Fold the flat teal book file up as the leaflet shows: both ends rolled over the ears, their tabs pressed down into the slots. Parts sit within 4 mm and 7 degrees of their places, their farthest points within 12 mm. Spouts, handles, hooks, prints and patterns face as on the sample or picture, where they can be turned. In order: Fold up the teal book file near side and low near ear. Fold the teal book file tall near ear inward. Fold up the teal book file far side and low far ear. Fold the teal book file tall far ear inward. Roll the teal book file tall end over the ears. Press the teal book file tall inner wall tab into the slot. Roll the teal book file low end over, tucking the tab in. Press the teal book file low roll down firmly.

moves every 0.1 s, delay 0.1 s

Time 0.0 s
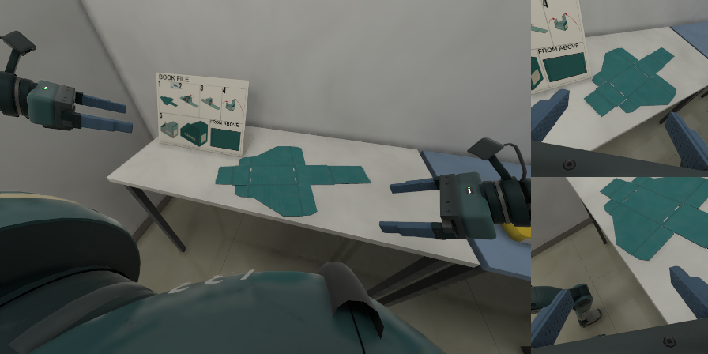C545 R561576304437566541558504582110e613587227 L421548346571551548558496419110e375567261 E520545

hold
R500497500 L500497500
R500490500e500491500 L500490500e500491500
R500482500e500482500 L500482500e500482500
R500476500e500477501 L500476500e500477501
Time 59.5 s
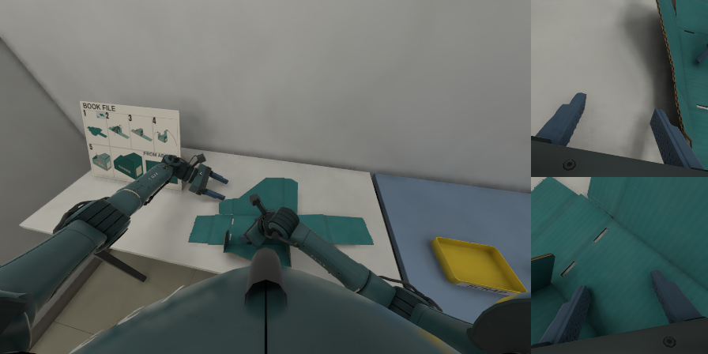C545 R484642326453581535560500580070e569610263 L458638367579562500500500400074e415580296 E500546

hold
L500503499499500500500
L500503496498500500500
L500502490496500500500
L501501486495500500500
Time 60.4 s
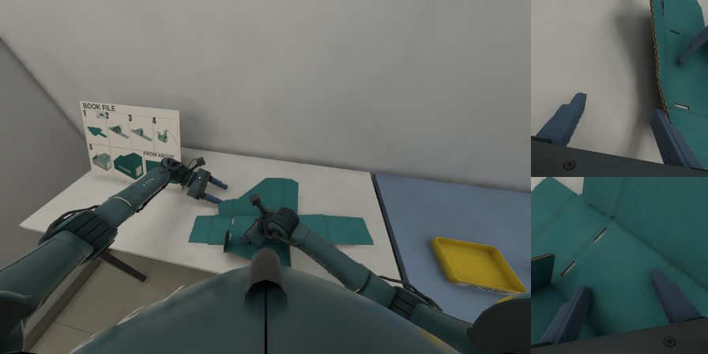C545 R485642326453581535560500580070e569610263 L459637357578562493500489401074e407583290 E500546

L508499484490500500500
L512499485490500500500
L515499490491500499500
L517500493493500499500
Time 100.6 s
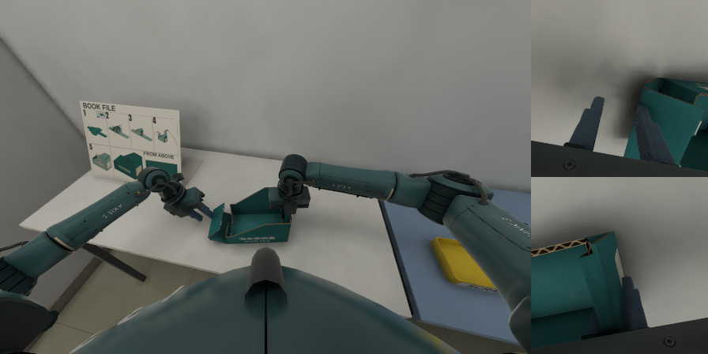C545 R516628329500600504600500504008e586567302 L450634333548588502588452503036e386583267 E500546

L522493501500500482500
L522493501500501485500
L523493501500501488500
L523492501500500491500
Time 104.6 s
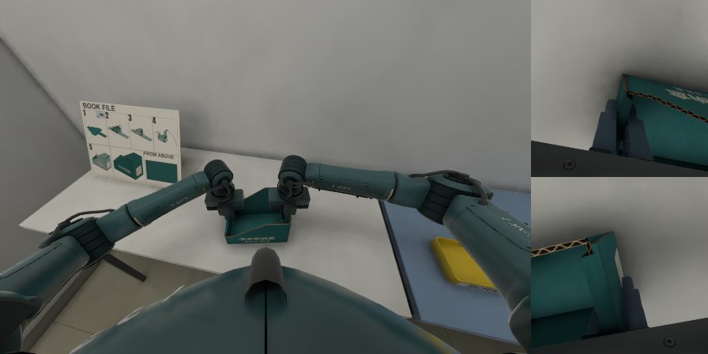C545 R516628329500600505600500504008e586567302 L467637333499600500600501503008e408585289 E500546

R505507497495500491504 L499508500
R506508497495500490500
L499508499
hold
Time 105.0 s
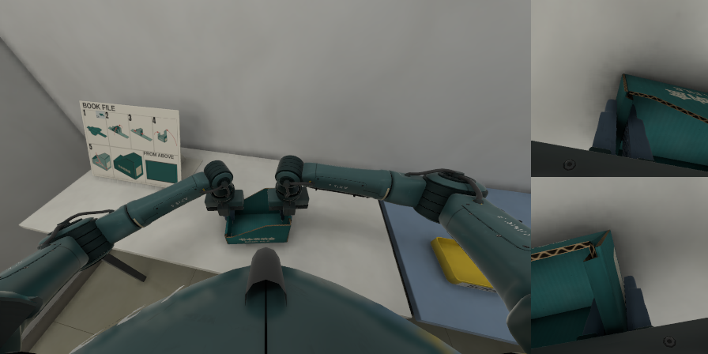C545 R516628328506600503600494505014e583566303 L468637333499600502600501503008e408585288 E500546

R504506500497501495497
R503509500497500496496
R503512500498500496508
R504516499
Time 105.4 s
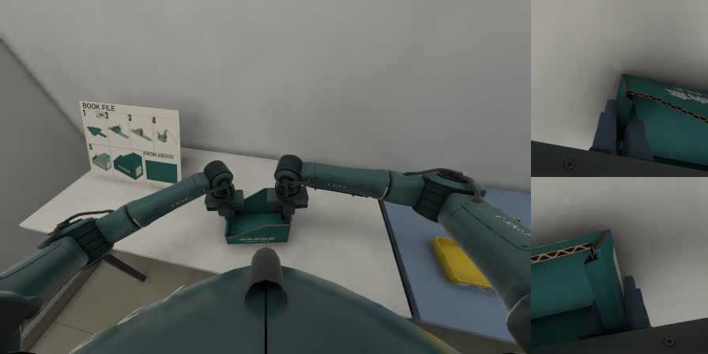C545 R516628328505600502600495504012e583566303 L467637333499600502600501504008e408585288 E500546

R504519499
R504522499
R504523499498500496500
R504523499
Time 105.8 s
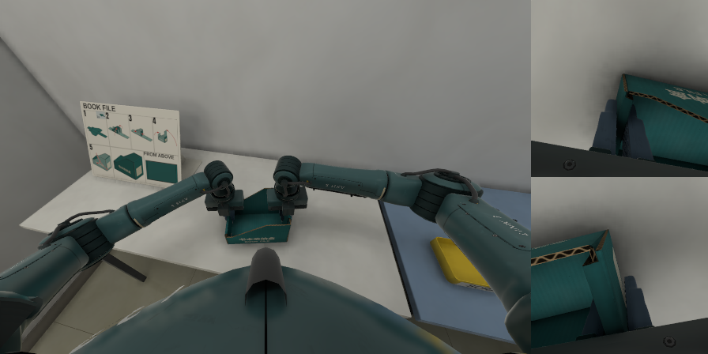C545 R516629329506600502600494504014e583567304 L467637334499600502600501504008e408585289 E500546

R504522499
hold
hold
hold
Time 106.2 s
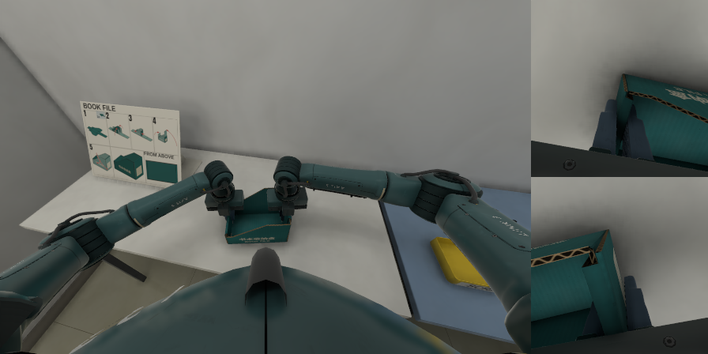C545 R516630329506600502600494504013e583567304 L467637334499600502600501504008e408585289 E500546

R503518499498500496517 L499508500
R503514499498501497500
R501507499498501499500
R500498499498501501500
R499487499499501503500 L499508500
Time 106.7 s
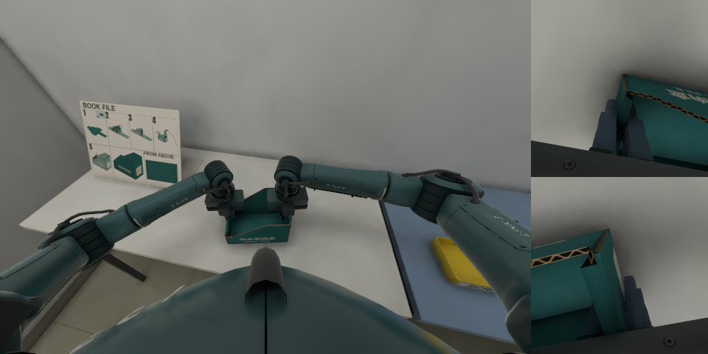C545 R516629328504600500600496504020e584567303 L468637333499600502600501504008e408585288 E500546

R498475500500501505500
R498463500
R498457500
R497457499
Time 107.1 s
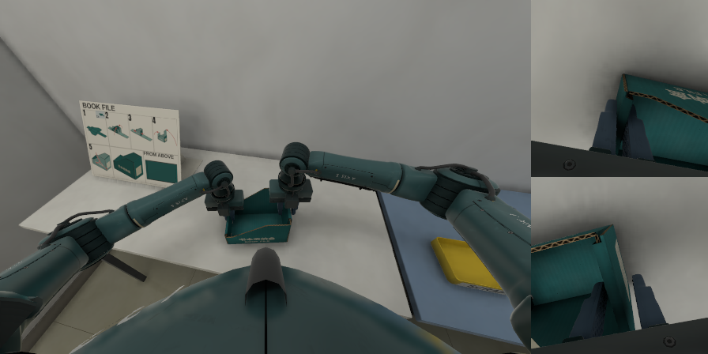C545 R515615327500600501600500503030e586561304 L468637333499600502600501504008e408585288 E500546

R494461498500500500500
R489472494506498501500
R484484491513496501500
R481496489516495501500
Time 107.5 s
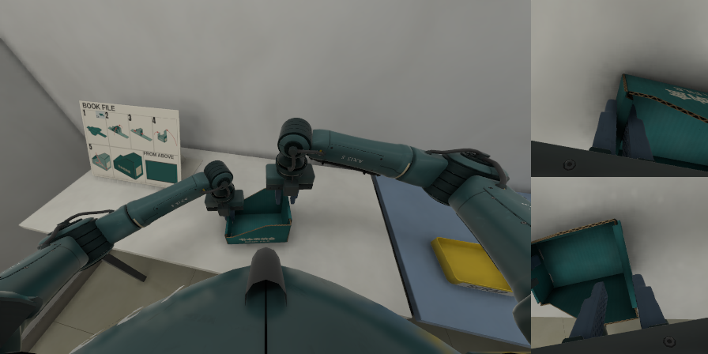C545 R511602325499600510600501505030e585556306 L468637333499600502600501504008e408585288 E500546

R478501488517495501500
R476504487517495501500
R476505486516495502500
R475507486516495503500
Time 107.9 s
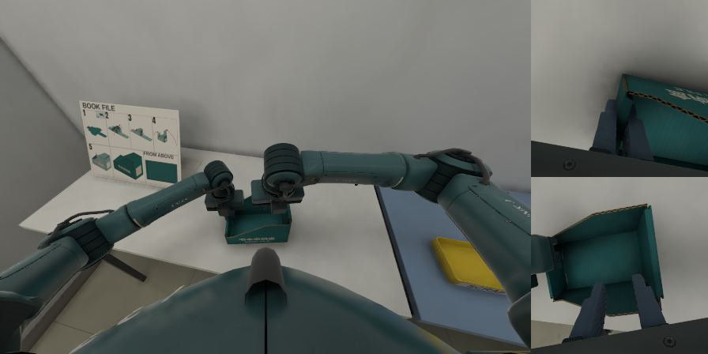C545 R502603319495594533599500513030e579558308 L468637333499600502600501504008e408585288 E500546

R476509487516496503470
R476512487516497504500
R475514487516498506500e474504504
R475515487516499507500e470496506
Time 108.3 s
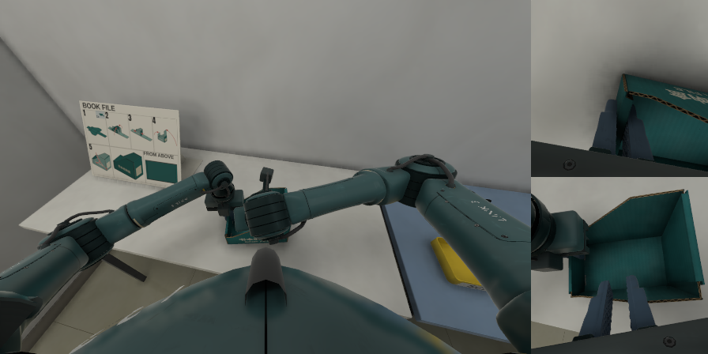C545 R492607313488583554598503518009e569561309 L467637333499600502600501504008e408585288 E500546

R474516488516499507500e463493506
R475516488515499507500e460492505
R478515489514498507500e460491503
R484511492e468493500
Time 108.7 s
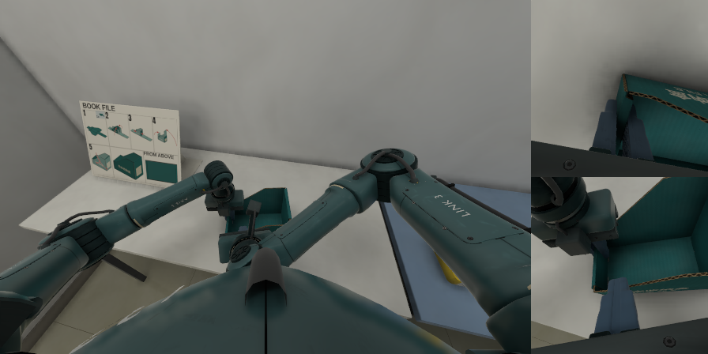C545 R482614307479568571597509521000e553558311 L468637333499600502600501504008e408585288 E500546

R489508496503499502500e481495500
R495504499
hold
hold
